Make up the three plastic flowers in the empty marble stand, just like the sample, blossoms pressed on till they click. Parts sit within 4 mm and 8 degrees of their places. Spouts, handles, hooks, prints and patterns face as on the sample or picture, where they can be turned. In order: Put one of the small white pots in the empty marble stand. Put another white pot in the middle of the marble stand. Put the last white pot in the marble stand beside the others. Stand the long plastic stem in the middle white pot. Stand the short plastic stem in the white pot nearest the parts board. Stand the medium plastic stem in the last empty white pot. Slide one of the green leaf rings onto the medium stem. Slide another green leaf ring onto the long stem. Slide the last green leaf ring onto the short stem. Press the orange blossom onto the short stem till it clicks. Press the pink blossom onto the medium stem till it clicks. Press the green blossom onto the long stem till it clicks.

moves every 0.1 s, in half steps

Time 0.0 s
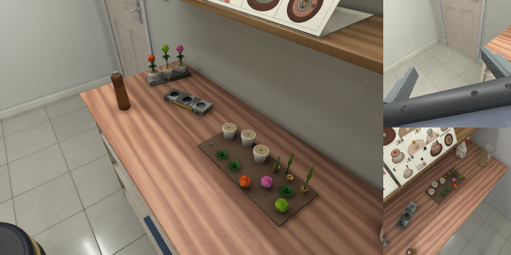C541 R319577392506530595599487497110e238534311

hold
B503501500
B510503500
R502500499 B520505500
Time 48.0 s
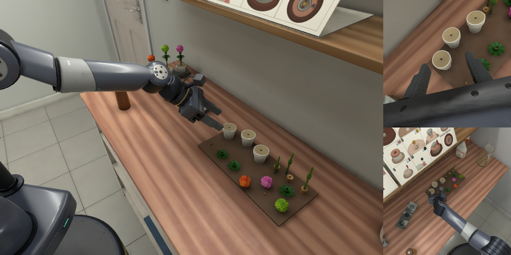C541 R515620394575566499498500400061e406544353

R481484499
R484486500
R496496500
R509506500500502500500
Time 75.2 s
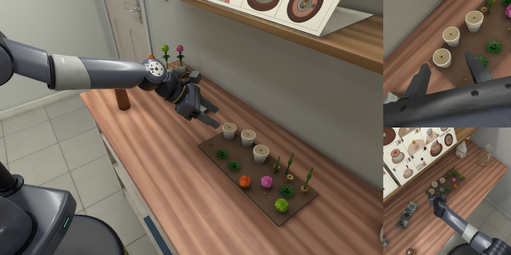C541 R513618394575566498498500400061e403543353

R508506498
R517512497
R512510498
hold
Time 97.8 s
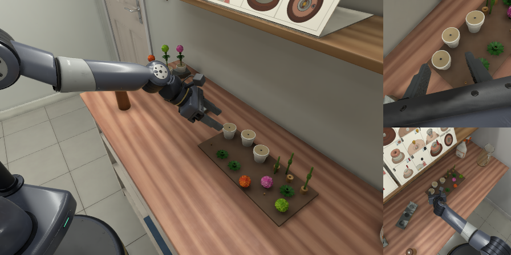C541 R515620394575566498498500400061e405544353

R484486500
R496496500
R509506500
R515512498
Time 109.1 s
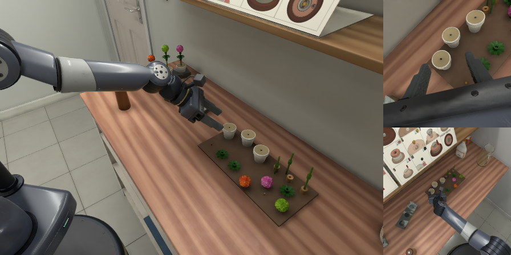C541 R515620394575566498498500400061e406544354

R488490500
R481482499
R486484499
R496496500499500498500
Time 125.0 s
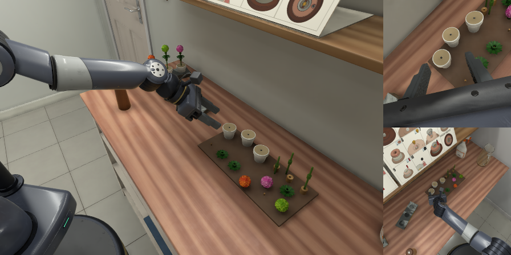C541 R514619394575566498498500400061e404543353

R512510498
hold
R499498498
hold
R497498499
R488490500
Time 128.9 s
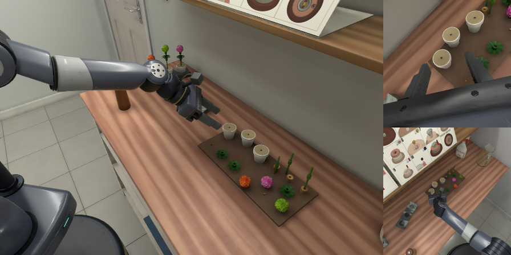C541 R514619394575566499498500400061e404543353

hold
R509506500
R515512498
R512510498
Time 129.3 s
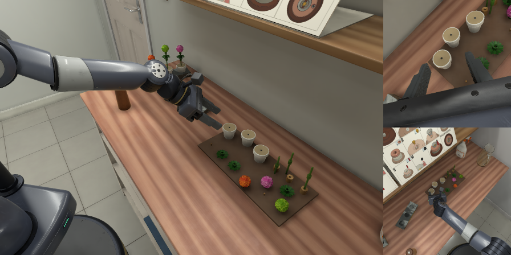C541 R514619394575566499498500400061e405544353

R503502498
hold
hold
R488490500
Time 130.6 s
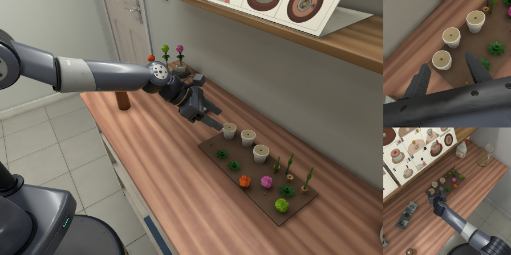C541 R515620394575566499498500400061e406544354

R496498497
R489490497
R483484498
R487486501
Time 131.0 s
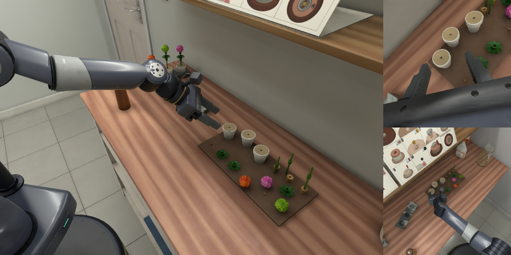C541 R513618394576566499498500400061e404543353

R496496500
R508506498498500501500
R517512497
R512510498
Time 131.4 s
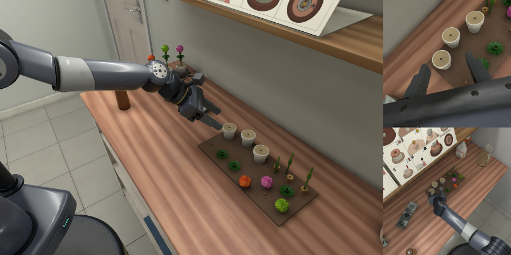C541 R514619394575566498498500400061e405544354

hold
hold
R488490500
R481484499
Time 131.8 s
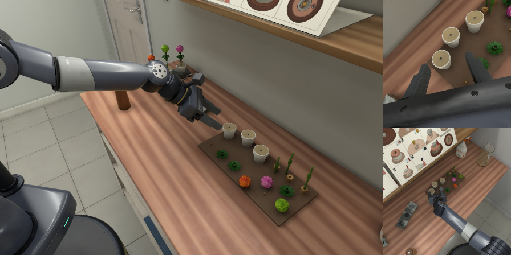C541 R514619394575566498498500400061e405544353

R484486500
R496496500
R509506500
R515512498
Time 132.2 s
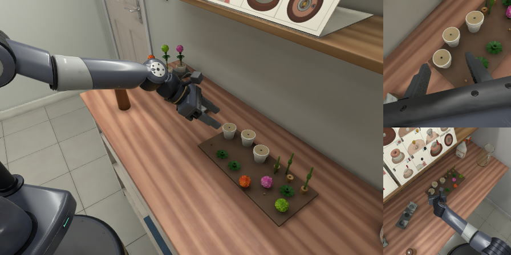C541 R514619394575566498498500400061e404543353

R510510497
R503502498
hold
hold
R490490499
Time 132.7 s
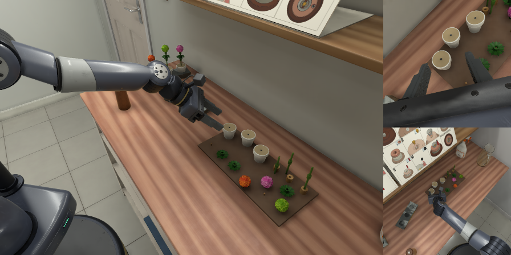C541 R515620394575566498498500400061e406544354

R481484499502500499500
R483486498
R495496498
R509506500
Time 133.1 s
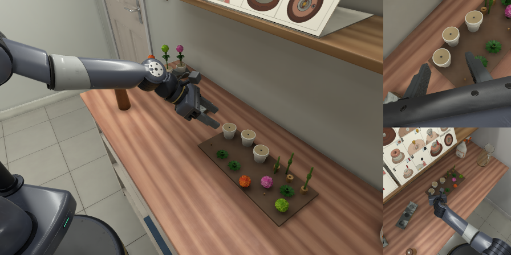C541 R512618394575566498498500400061e403543353

R515512498
R512510498
R503502498
hold
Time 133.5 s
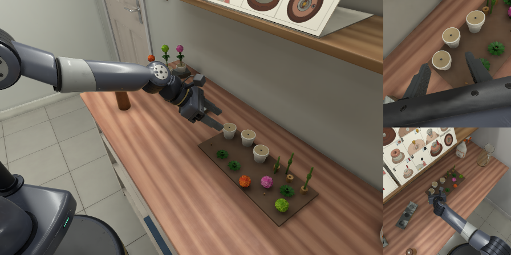C541 R515620394575566498498500400061e406544354

hold
R488490500
R481482499
R486486499
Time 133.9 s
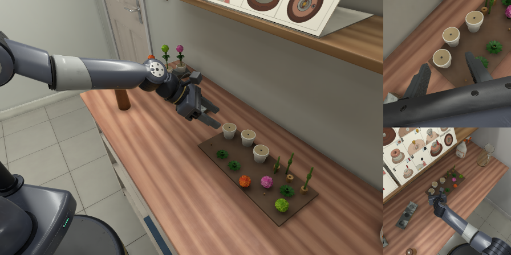C541 R513618394575566499498500400061e404543353

hold
R508506498
R515512498
R512510498
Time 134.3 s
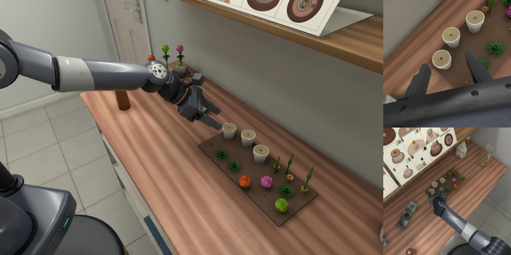C541 R515620394575566498498500400061e405544353

R503502498500498500500
hold
hold
R488490500
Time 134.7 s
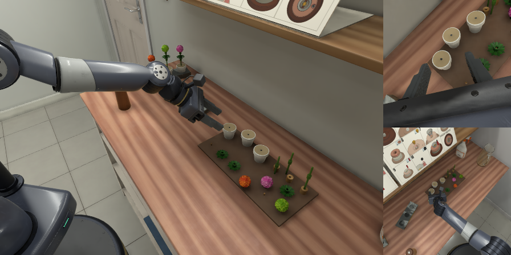C541 R515620394575566499499500400061e406544353

R481484499
R486486499
hold
R506506499
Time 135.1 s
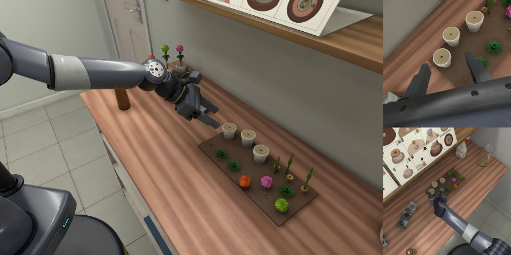C541 R513618394575566499499500400061e403542353

R515512498
R512510498
hold
R499498498
hold
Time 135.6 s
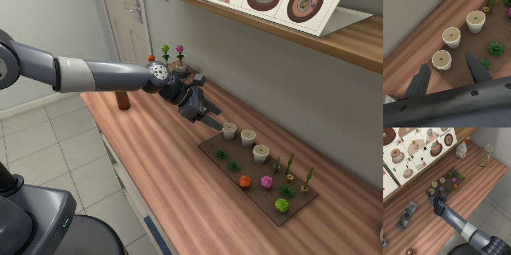C541 R515620394575566499499500400061e405544353

R497498499500502500500
R490490499
R483484498
R486486499
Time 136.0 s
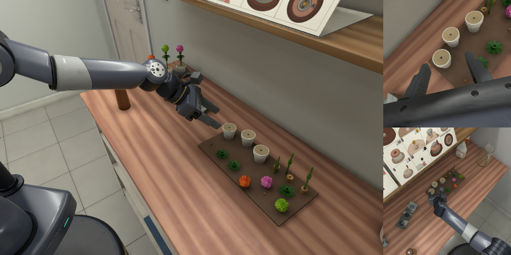C541 R513618394575566498498500400061e404543353

R496496500
R509508500
R515514498
R512510498
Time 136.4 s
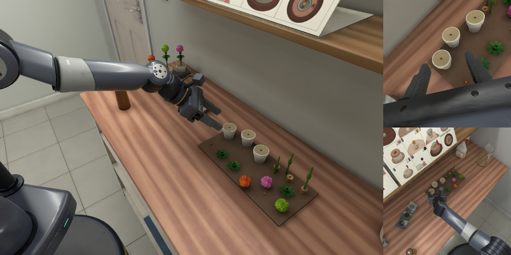C541 R515620394575566498498500400061e405544354

hold
hold
hold
R488490500
R481484499
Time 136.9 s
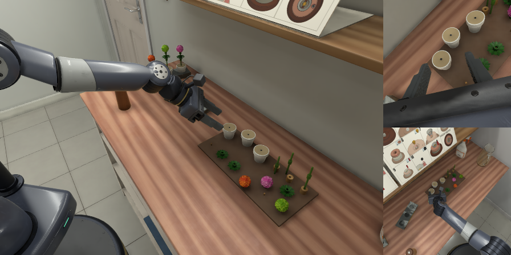C541 R515620394575566498498500400061e405544353

R483486498
R495496498
R508506498
R515512498
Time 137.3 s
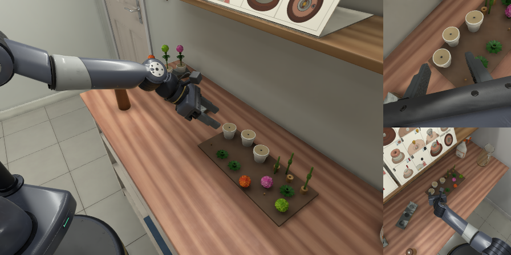C541 R513618394575566498498500400061e404543353

R511510499
hold
hold
R490490499
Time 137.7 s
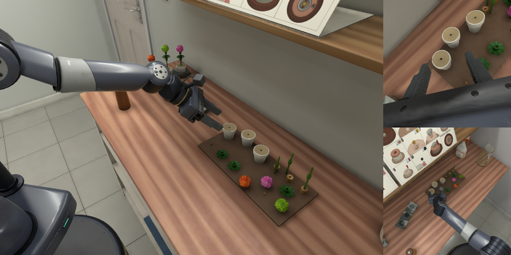C541 R515620394575566498498500400061e406544354

R483482498
R486486499
R496496500
R509506500
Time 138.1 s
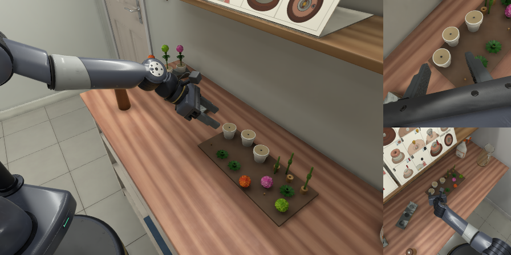C541 R513618394575566498498500400061e404543353

R515512498
R512510498
R503502498
hold
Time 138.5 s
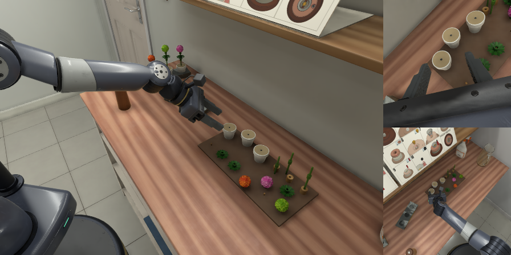C541 R515620394575566498498500400061e406544354

hold
R490490499
R481482499
R484486500
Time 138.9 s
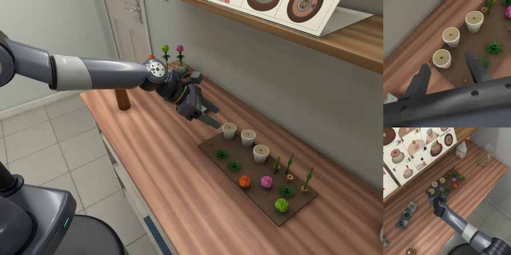C541 R513617394575566498498500400061e404543353

R495496498
R508506498
R515512498
R511510499
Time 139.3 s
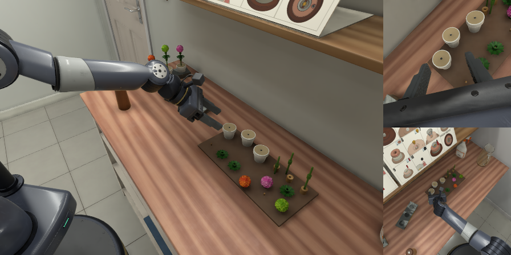C541 R514619394575566498498500400061e405544353

R503502498
hold
hold
R490490499
R481484499
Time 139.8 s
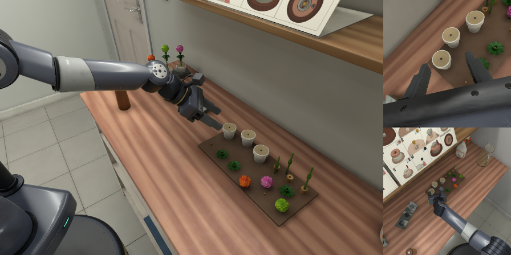C541 R514619394575566498498500400061e405544353

R484486500
R496496500
R508506498499500498500
R515512498
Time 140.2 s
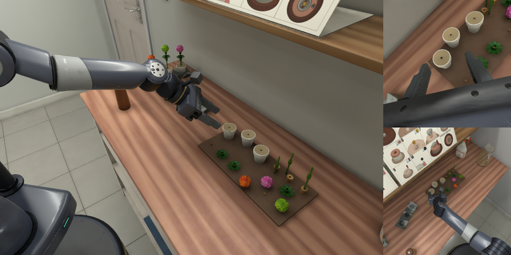C541 R513618394576565498498500400061e404543353

R512510498
hold
hold
hold
R488490500
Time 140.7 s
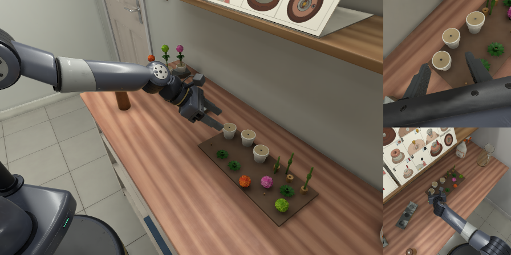C541 R515620394576565498498500400061e406544354

R481484499
R484486500
R495496498501500502500
R508506498
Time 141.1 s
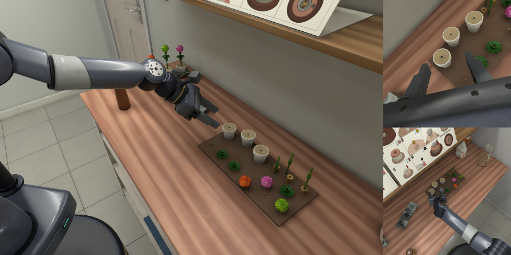C541 R512618394575566498498500400061e403543353

R517514497
hold
R502502499
hold
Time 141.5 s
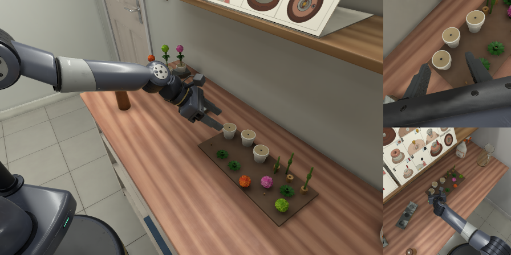C541 R515620394575566498498500400061e406544354

hold
R490490499
R483484498
R486486499
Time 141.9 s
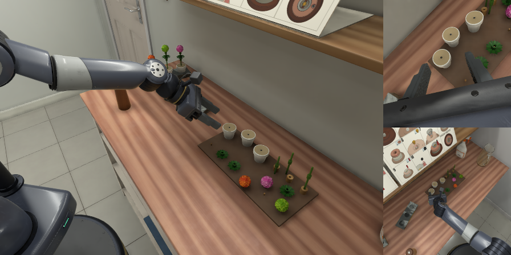C541 R513618394575566498498500400061e404543353

R496496500
R508506498
R515512498
R512510498
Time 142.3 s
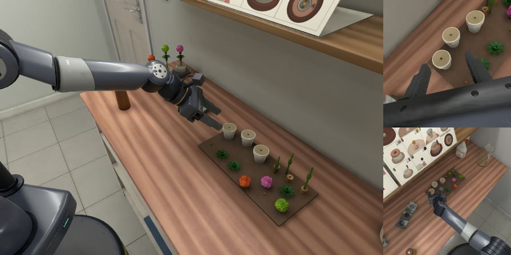C541 R515620394575566498498500400061e405544353

hold
hold
hold
R488490500
R481484499
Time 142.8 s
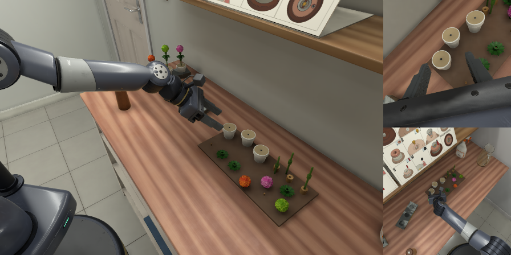C541 R514619394575566498498500400061e405544353

R486486499
hold
R506506499
R515512498
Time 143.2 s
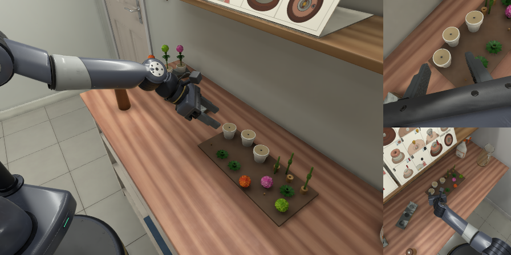C541 R513618394575566498498500400061e404543353

R512510498
hold
hold
R490490499
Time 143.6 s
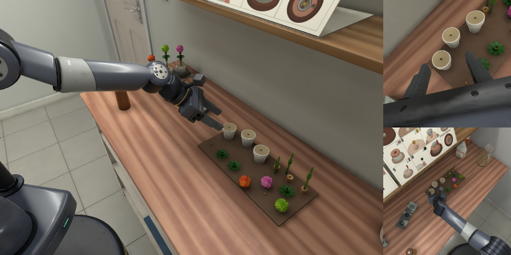C541 R515620394575566498498500400061e406544354

R481484499
R484486500
R496496500
R509506500
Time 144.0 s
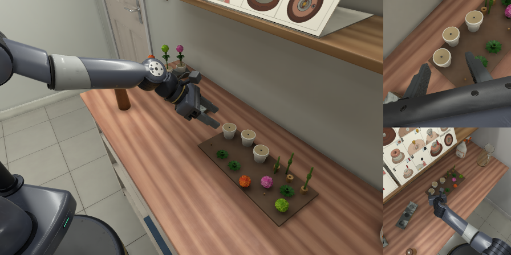C541 R512618394575566498498500400061e403543353

R517512497
R511510496
hold
hold
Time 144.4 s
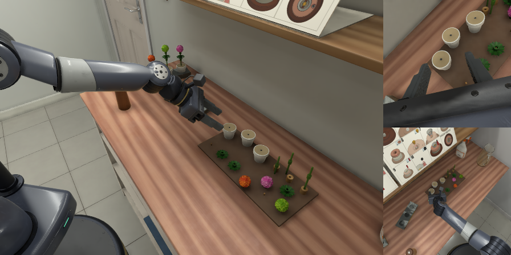C541 R515620394575566498498500400061e406544354

R488490500
R482482501
R484486500500498500500
R495496498
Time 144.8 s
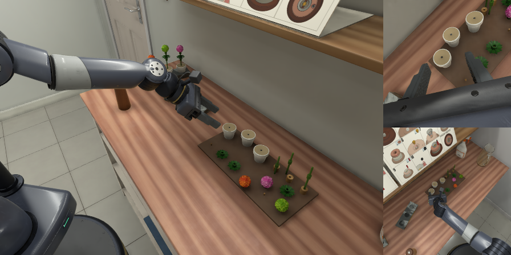C541 R513618394575566499498500400061e403543353

R508506498
R515512498
R511510499
R503502498
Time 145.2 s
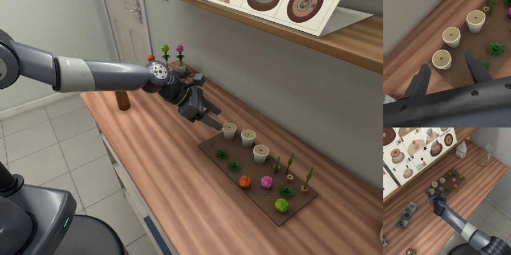C541 R515620394575566499499500400061e405544353

hold
hold
R490490499
R481484499
R484486500
